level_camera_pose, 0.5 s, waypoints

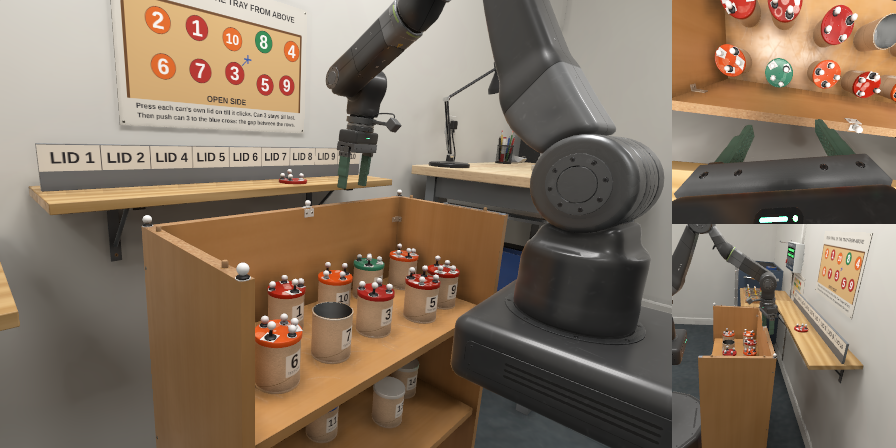R 46 109 944, -8 100 3, -53 -2 -85, 88. Base. Camera 390, 1 22 98, 100 -4 0
R511527486492600503447498415088 B500500500

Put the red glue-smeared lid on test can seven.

R473518512500600500422500437088
